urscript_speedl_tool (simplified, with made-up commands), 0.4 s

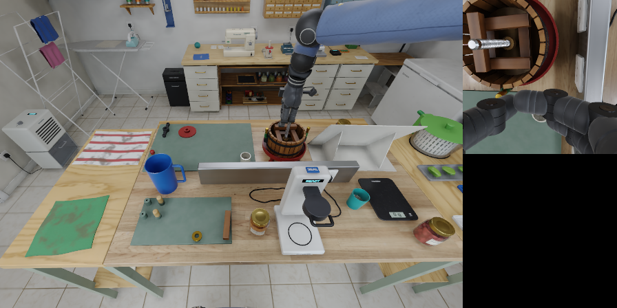R 223 503 682, -2 99 13, -7 12 -99, 13, tips 0 -33 177, 15 -14 156, -15 18 179. Base. Head 0 46. Camera 806, 0 72 69, 100 0 0

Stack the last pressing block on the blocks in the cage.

speedl(in_tool([-0.128, 0.240, 0.061, 0.00, 0.05, 0.72]), a=5)
rq_move(234)
set_thumb([0.000, 0.000, 0.000])
set_index([0.000, 0.000, 0.000])
set_middle([0.000, 0.000, 0.000])
set_base([0.000, 0.000, 0.000])
set_head([0.00, 0.00])
